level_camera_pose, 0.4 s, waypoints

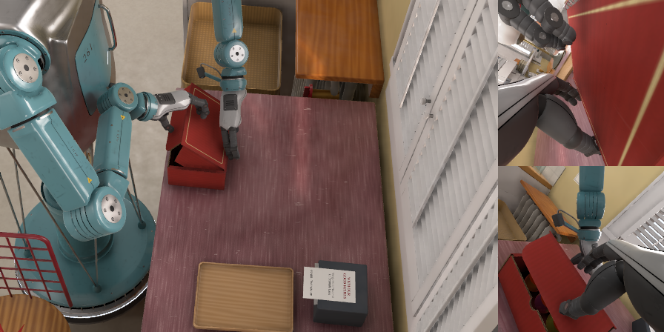R -74 1306 1077, 29 95 14, 86 -32 40, 66, tips 16 6 125, 21 86 126, 4 89 125. L 47 1389 1082, 20 97 -12, 7 11 99, 80, tips 15 1 125, 21 -94 126, 4 -94 125. Base. Camera 2224, 5 81 59, 100 -6 0
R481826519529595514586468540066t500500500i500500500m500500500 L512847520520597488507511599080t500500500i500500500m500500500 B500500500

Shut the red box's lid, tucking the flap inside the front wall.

R482830519539588525575453547016t502529496i499481498m500486499 L512847520520597488507511599065t500489501i500506501m500504500
